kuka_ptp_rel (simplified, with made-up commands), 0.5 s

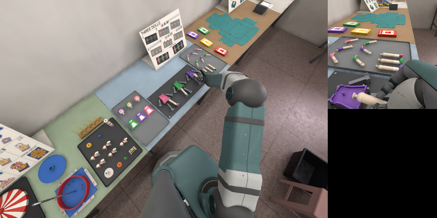R joints -45 60 81 -6 60, 545 539 871, -13 61 -78, 99 2 -15, 3, tips 15 34 124, 16 61 125, 6 44 65. Torso joints 673. Base. Head 53 66. Camera -24 221 1601, 24 33 -91, 80 -60 0

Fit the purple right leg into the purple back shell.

PTP_REL {A1 0.08, A2 1.72, A3 -0.89, A4 -0.83, A5 -0.05}
GRIP(0.0)
